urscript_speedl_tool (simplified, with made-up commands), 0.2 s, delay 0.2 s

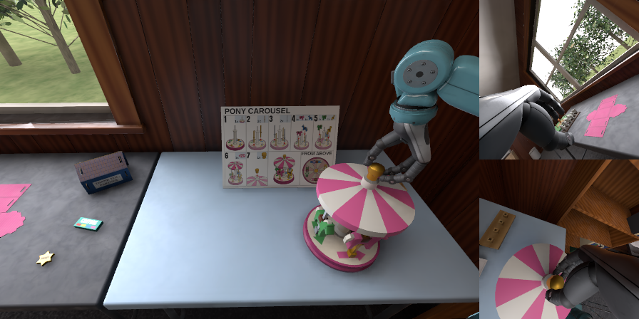R 309 341 360, -35 91 21, 79 41 -46, 28, tips 15 26 125, 22 68 126, 3 69 125. L -573 384 42, -50 76 41, 59 65 -49, 38, tips 15 -20 125, 21 -74 126, 4 -74 126. Base. Head -22 41. Camera 641, 0 66 75, 100 0 0

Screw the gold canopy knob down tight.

right: speedl(in_tool([0.003, -0.005, -0.002, 0.00, -0.47, -1.06]), a=5)
right: rq_move(165)
right: set_thumb([0.001, -0.016, 0.001])
right: set_index([0.001, 0.012, 0.001])
right: set_middle([-0.001, 0.013, 0.001])
left: speedl(in_tool([0.000, 0.000, 0.000, 0.00, 0.00, 0.00]), a=5)
left: rq_move(154)
left: set_thumb([0.000, 0.000, 0.000])
left: set_index([0.000, 0.000, 0.000])
left: set_middle([0.000, 0.000, 0.000])
set_base([0.000, 0.000, 0.00])
set_head([0.00, 0.00])
